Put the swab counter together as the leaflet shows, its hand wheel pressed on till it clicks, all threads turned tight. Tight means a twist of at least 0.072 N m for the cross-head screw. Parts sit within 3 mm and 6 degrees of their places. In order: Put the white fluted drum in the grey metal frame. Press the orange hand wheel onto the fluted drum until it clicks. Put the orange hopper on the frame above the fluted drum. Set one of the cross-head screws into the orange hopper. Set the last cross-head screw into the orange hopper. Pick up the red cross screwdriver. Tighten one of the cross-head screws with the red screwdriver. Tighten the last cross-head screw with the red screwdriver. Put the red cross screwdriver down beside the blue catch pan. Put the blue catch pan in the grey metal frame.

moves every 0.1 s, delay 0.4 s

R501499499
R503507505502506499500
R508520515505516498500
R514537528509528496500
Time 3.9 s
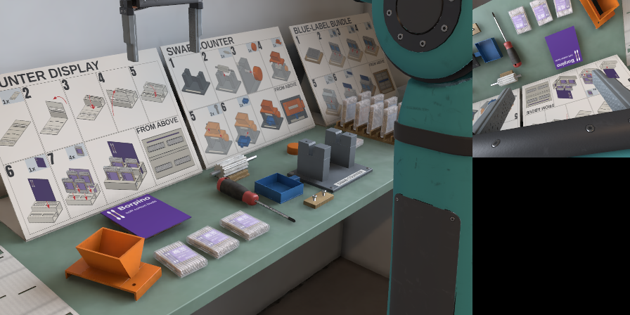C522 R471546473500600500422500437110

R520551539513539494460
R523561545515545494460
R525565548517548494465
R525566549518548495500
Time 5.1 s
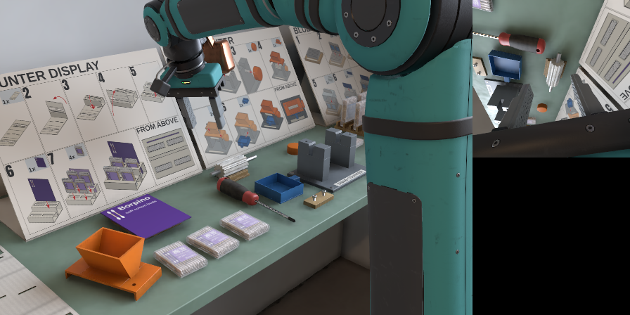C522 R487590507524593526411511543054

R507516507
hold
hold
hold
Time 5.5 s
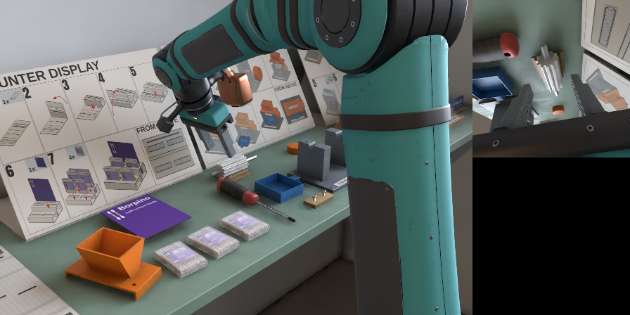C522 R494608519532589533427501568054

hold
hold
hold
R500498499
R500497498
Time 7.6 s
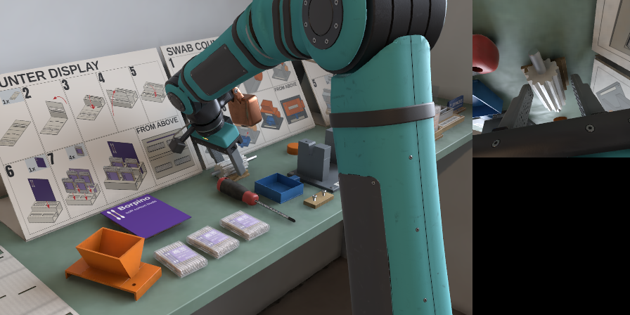C522 R499620525533588533428500570054

R498498501501500501490
R498498501501500501490
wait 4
R498498501501500501510
R498498501501500501508
hold
hold
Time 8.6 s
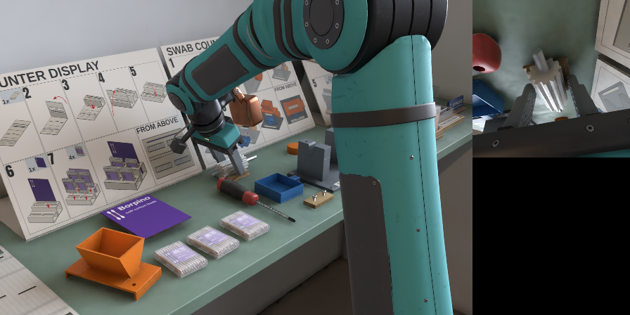C522 R499620524533588533429501570046

hold
hold
hold
hold
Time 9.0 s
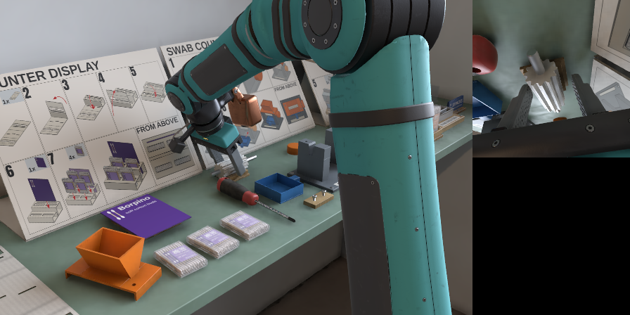C522 R498620525533588533428500570056

hold
R496489494
R492479490
R489472488
R490474489
R493482492
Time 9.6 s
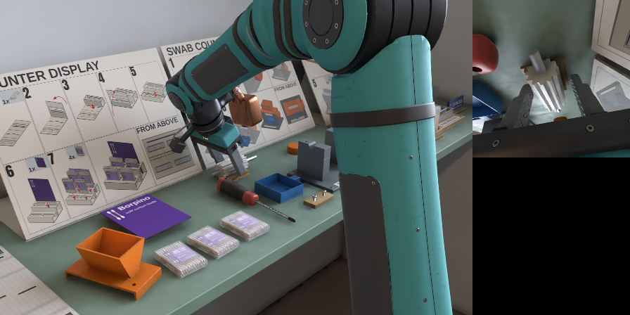C522 R499620525532588534429500570054

hold
hold
hold
hold
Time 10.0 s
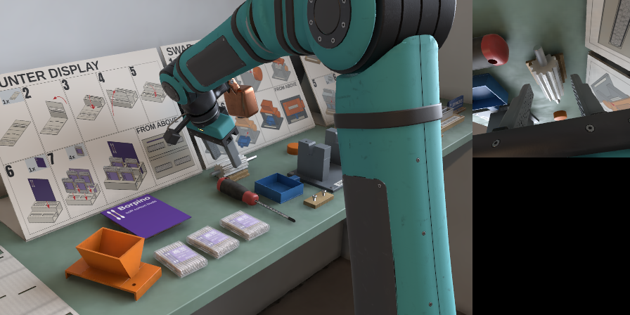C522 R496613522532588534428500570054

R505508503
R509517507
R511524510
R510524510
R507516506
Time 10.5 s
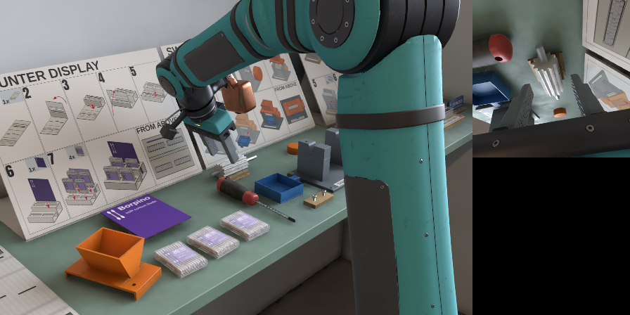C522 R495611521532588534428500570054

hold
hold
R500500499500499499500
R500499499500499499460
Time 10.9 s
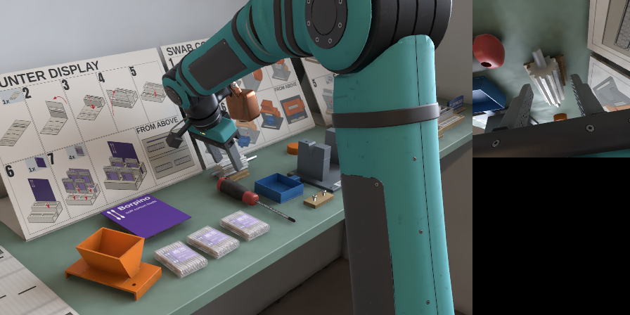C522 R497617523532589533429500570054

R500499499500499500460
R500498499500500500460
R499498501501500501490
R499498501501500501490
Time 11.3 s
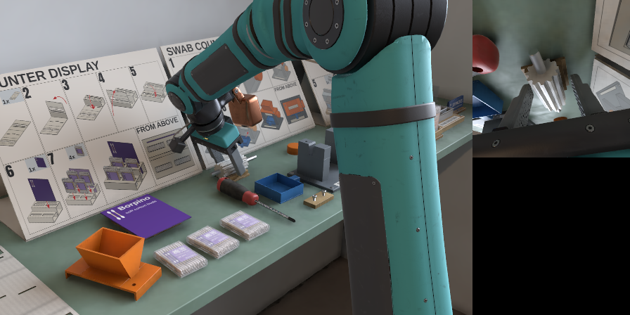C522 R499620524532588534428500570054

R499498501501500501490
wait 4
R498498501501500500510
R498498501501500500508
hold
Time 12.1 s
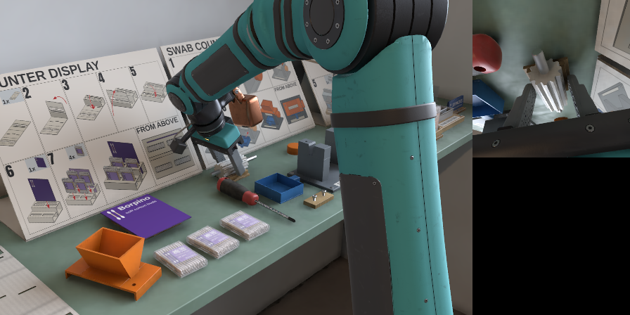C522 R499620524533588533428501569046

hold
hold
hold
R496488495
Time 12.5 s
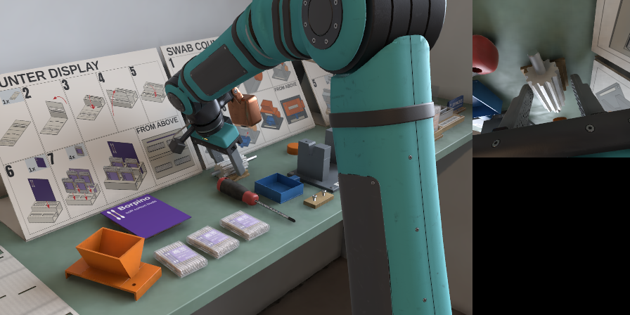C522 R498620525533588534428500569054

R492479490
R490472488
R490474488
R494482492
hold
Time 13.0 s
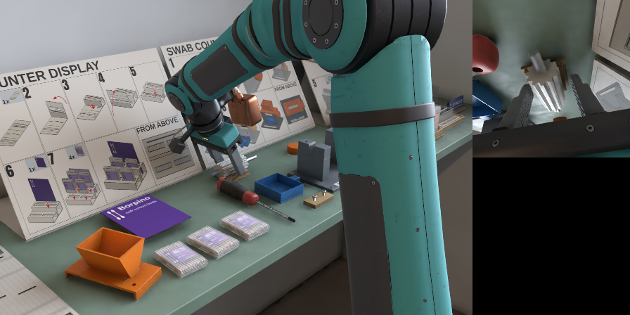C522 R498619524533588534428500569054

hold
hold
hold
R504508503
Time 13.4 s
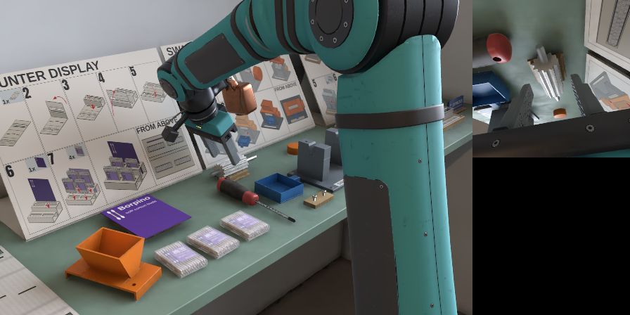C522 R495612521533588534428500569054

R508517508
R510524510
R510524510
R507516506
hold
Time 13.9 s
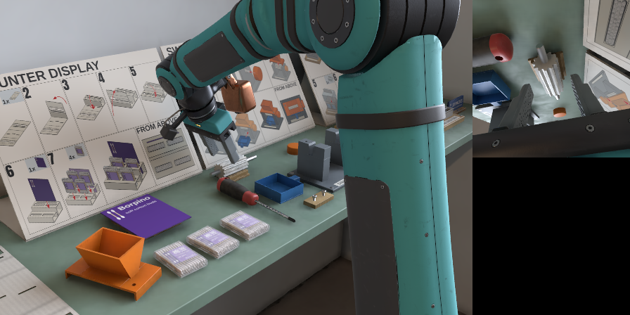C522 R495611521533588534428500569054

hold
hold
R500499499500500500460
R500499499500500500460
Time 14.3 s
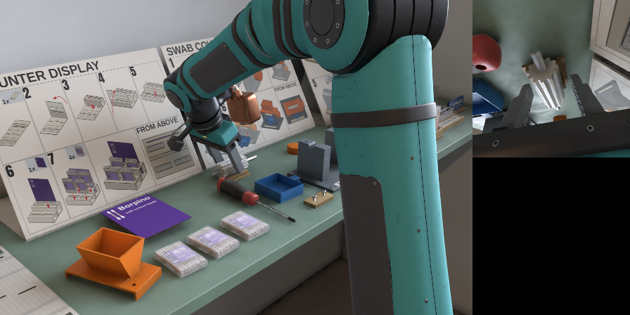C522 R498619524533588534428500570054

R499499500501500501460
R498499501501500501490
R498499501501500501490
R498499501501500501490
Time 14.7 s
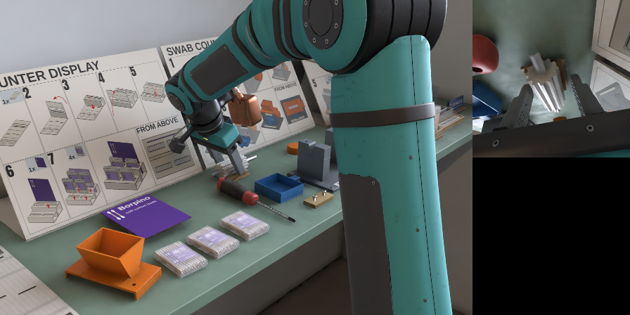C522 R498620525533588534428500569053

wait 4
R498499501501500501510
R498499501501500501508
hold
hold
hold
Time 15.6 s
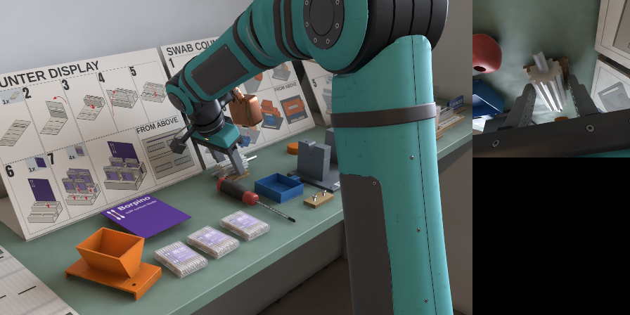C522 R499620524533588533428501570046

hold
hold
R500498499
hold
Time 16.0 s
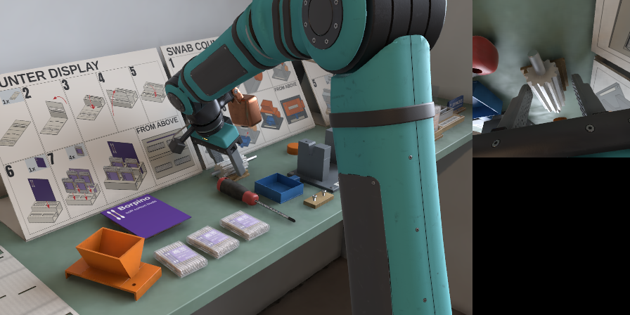C522 R498620525533588534428500570056

hold
R500497497500499500500
R500496496
R500496496
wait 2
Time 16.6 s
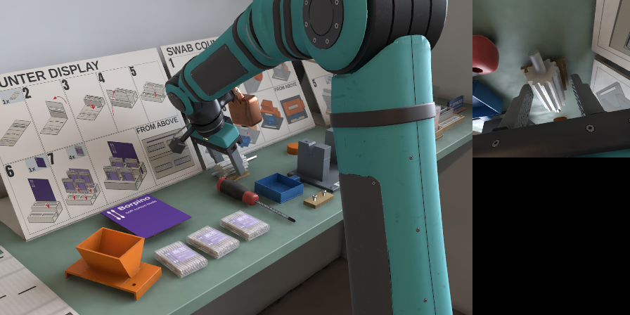C522 R498620524532588534428500570054

R500498499500500500460
R500498499500500500460
R500498499500500500460
R500498499500500500490
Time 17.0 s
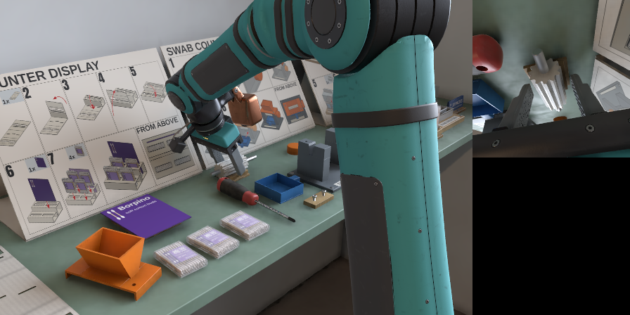C522 R498619524532588534428500569054

R500498499500500500490
R500498499501500500490
hold
hold
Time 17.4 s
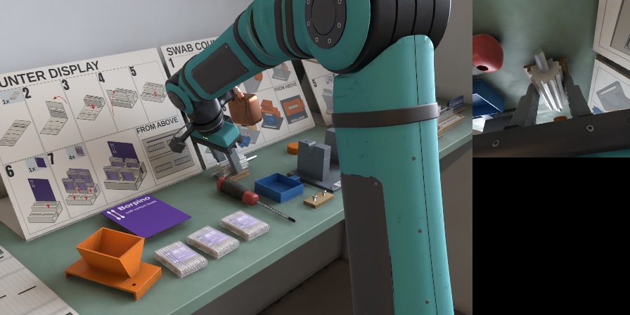C522 R498619524532589534428500569035

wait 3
R500492499
R500484499
R501472499
R504463499
R520459501502500502500
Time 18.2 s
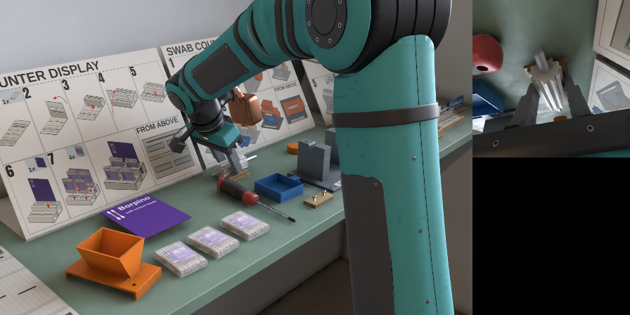C522 R498619524532588534428500569035

R538459502505500505500
R556464504508500508500
R567468505509500509500
R572473506510500509500
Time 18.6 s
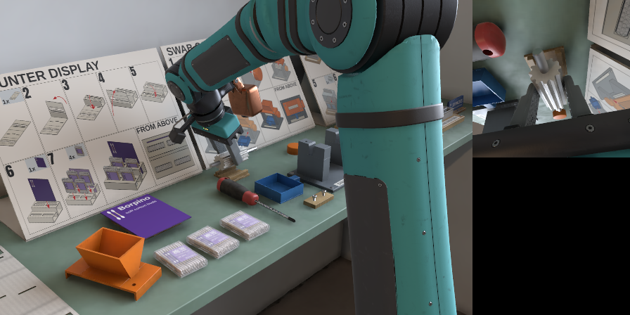C522 R499614524532588534428499569035

R574475506510501509500
R574475506510501509500
R573476506510501509500
R566484505509500508500
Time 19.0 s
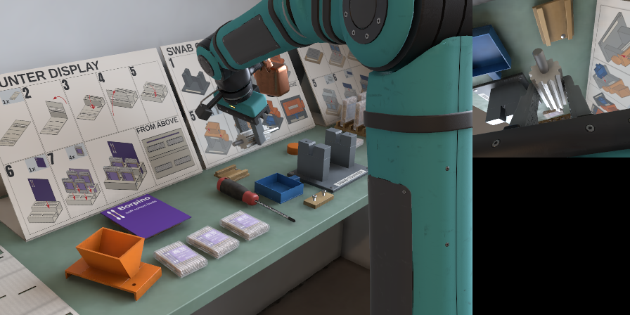C522 R514601525525588540428490569035

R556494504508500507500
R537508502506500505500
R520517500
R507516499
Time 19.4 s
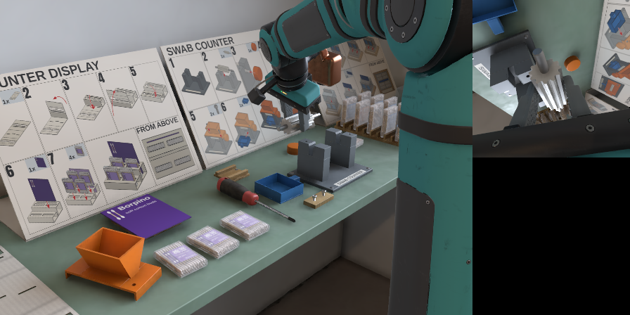C522 R534594528517586548430477567035

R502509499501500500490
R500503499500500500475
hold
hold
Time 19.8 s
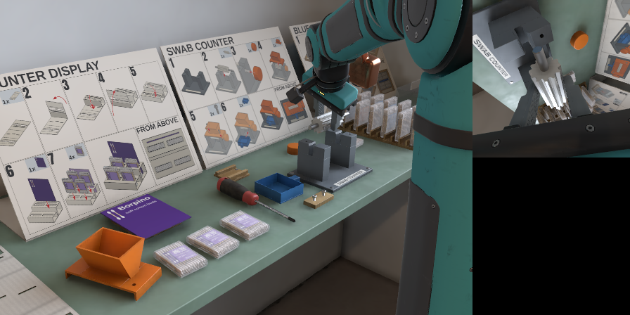C522 R552594529510583555432465565028

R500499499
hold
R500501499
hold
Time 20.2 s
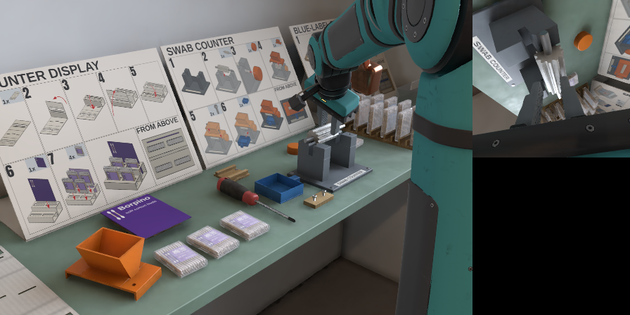C522 R552597529510583555432465565025

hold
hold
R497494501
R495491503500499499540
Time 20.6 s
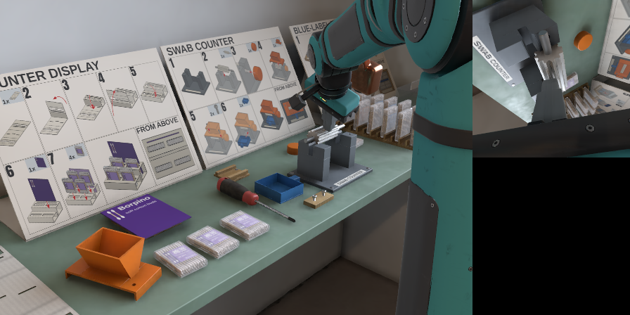C522 R552597529510583555432465565000

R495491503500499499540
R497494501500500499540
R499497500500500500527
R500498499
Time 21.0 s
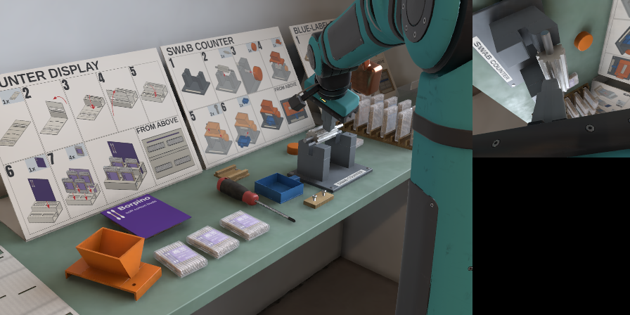C522 R552597529510583555432465565000

hold
hold
hold
R498507501
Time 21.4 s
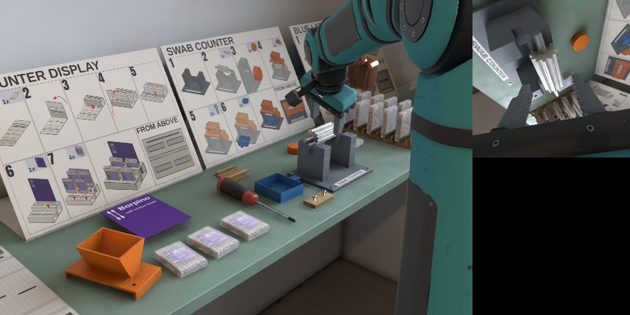C522 R551595531510583555432466565056

R495516503
R494523505
R494523505500501500500
R495516503
R497508501
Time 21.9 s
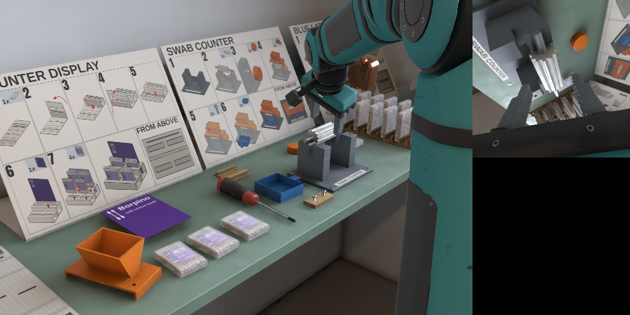C522 R551595531510583555432466565056

hold
hold
R500498499500500500460
R500498499500500500460
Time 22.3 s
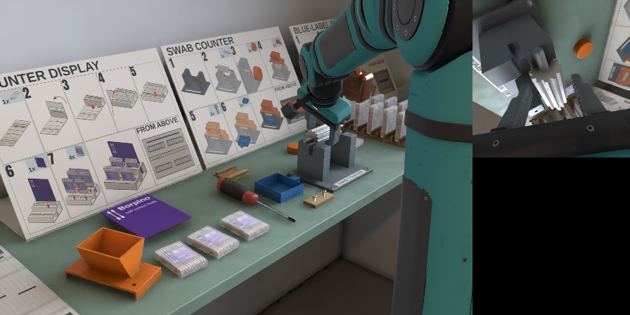C522 R549603533511583555432466565056

R500498499500500500460
R500498499501500500490
R500498499501500500490
R500498499500500500490
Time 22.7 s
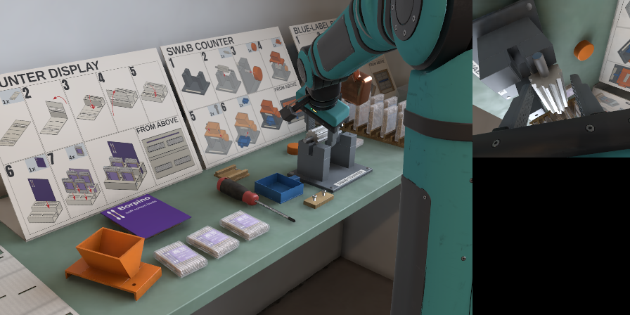C522 R549604533511583555432466565042

hold
hold
hold
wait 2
R502497496
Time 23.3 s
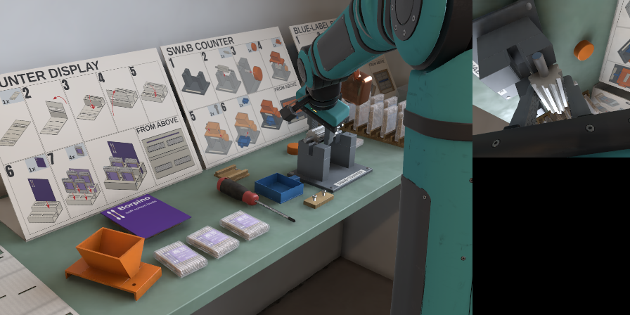C522 R549603533511583554432466565035

R505496494
R508495490
R509496489
R507497491
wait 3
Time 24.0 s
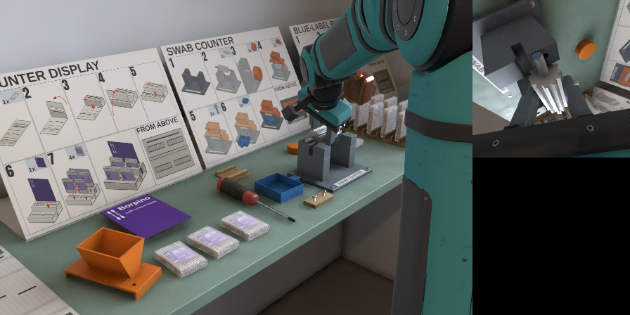C522 R550603532511583554432466565035

hold
R500501498
R500505498500501500500
R500510498
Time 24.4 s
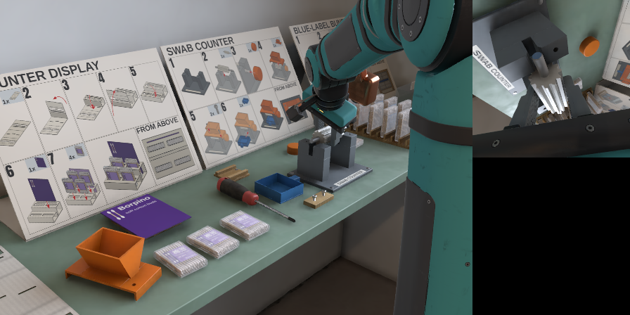C522 R552603530511583554432466565035

R500513499
R500514499
R500513499
R500508498
R500504498500500500519
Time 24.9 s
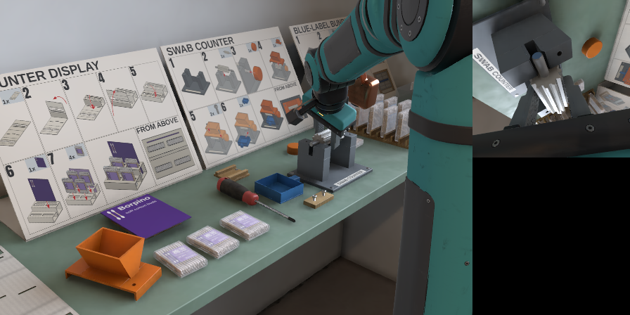C522 R552605530511583554433466566035

hold
hold
hold
hold
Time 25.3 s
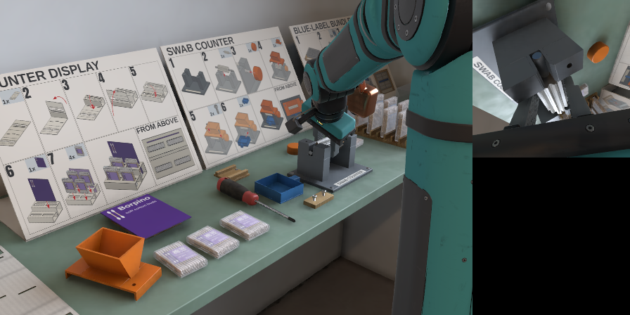C522 R552610530511583554433466566035

R500498499
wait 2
R500491499
R500483499501500500510
R499469500500500499500
R497456502500500497500
R494441507498501494500
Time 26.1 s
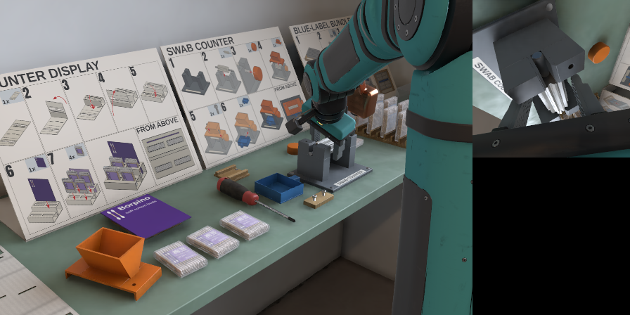C522 R552610530511583554433466566054

R491429511497501490500
R488421514496502488500
R485420516496502486500
R481432521497502486500
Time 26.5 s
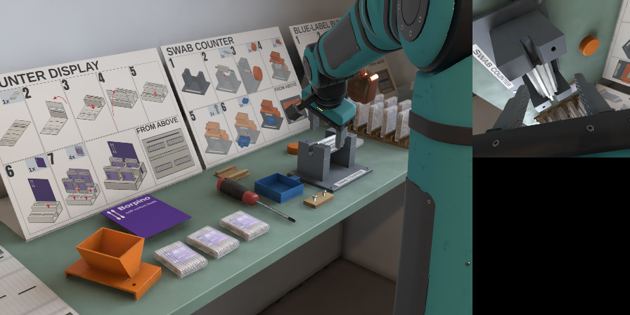C522 R552600530512583554432467566064

R475451527498502487500
R471481532500502487500
R471509533502502487500
R476538528504502486500
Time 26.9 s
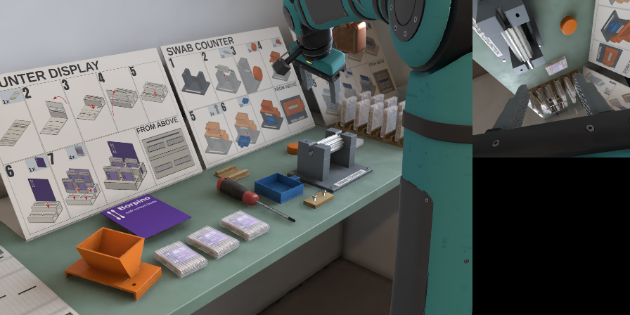C522 R548576535524583550430479568064

R482559522506502485500
R487573517507501485500
R488578514508501485500
R490576513507501486500
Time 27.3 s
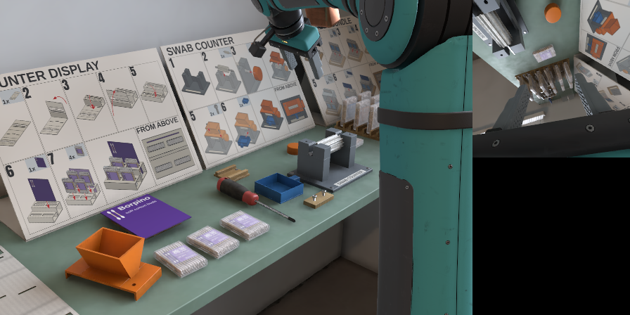C522 R539570545537579549429490570064

R492572513506501487500
R499558513504501491500
R505543512503500495500
R507523508
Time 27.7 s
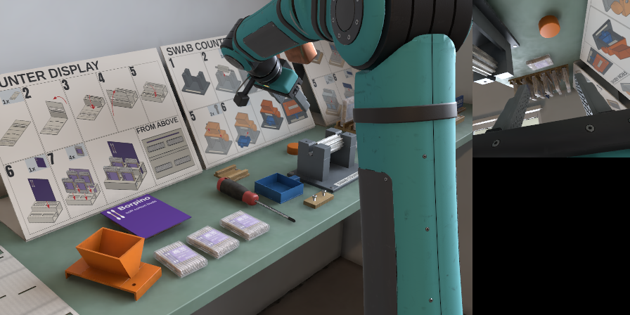C522 R534593551551567554430496571064

hold
hold
R500499499
hold
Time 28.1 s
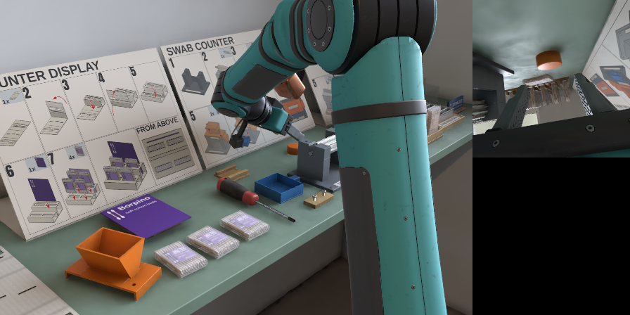C522 R534612556558559556430500572064

hold
R504507503
R508515508500500499500
R511521510
R510520510
R507512506
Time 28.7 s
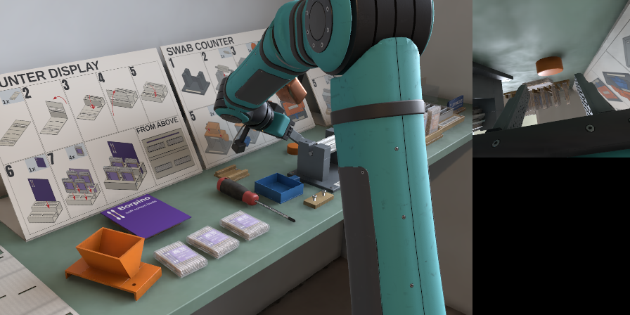C522 R535614556557559557430500571064

R504505503
hold
hold
R500499499500500500460
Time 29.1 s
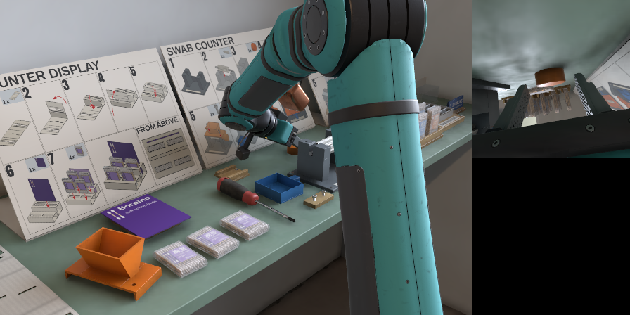C522 R538620560558559557430501571064

R500498499500500500460
R500498499500500500460
R500498499500500500460
hold
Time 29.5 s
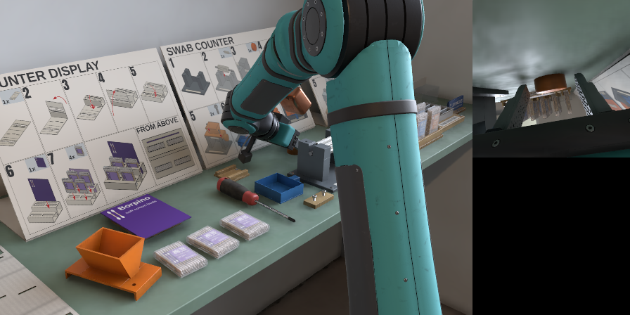C522 R539621561558559557430500571064

hold
R500491498
R500483498
R501470499500501501500
R504463500497503502500
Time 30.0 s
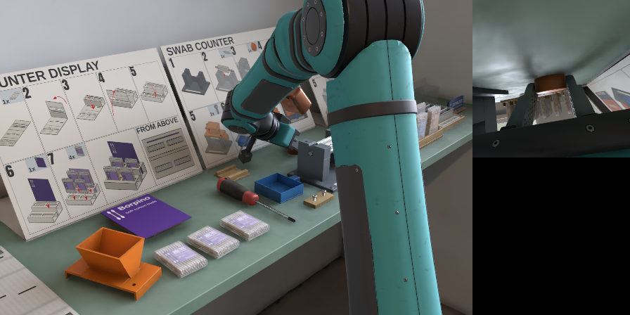C522 R539621561558559557430501571040

R515466502487509506500
R526474504476515511500
R536483503466518518500
R541487500460517527500
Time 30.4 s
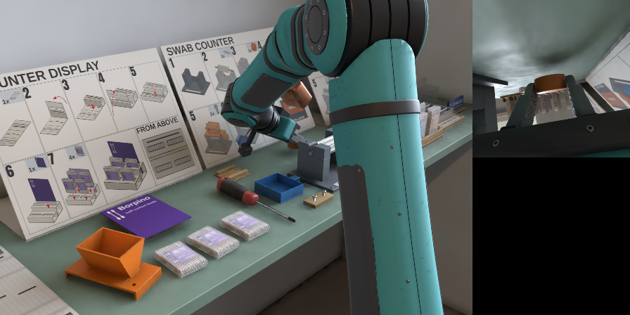C522 R539616561558559556430500572040

R541487494459512537500
R539486489461506545500
R536483484468499551500
R533481481475495556500
